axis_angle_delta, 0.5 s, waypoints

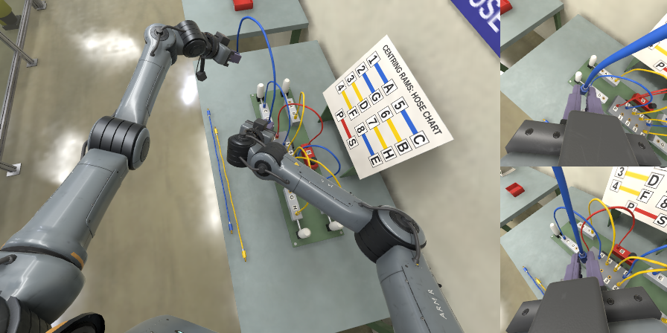R 598 75 333, 80 -15 -59, -17 -98 2, 14. L 802 252 378, 61 -35 -71, -50 -87 0, 14. Base. Camera 213 16 952, 35 11 -93, 29 -96 0

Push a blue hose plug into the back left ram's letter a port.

right position: 0.0 0.0 0.0; gripper: 0.0
left position: 0.0 0.0 0.0; rotation: 0.55 -0.66 -0.52 0.1; gripper: 0.0
base: 1.0 -1.8 -0.1
